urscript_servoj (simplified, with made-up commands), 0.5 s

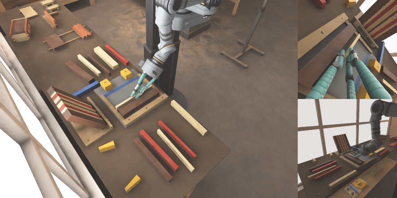R joints -18 98 69 121 19 -68 109, 293 -433 53, 12 -72 -68, 10 -67 73, 19. Torso joints 924. Base. Camera 916 -710 863, -54 32 -78, 51 86 0
servoj([-0.3121, 1.7060, 1.2104, 2.1204, 0.3339, -1.1849, 1.9065])
rq_move(217)
set_torso([0.924])
set_base([0.000, 0.000, 0.0000])

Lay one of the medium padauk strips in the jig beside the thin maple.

servoj([-0.3208, 1.7130, 1.1144, 2.1833, 0.3396, -1.1474, 1.8986])
rq_move(185)
set_base([0.000, 0.000, 0.0002])
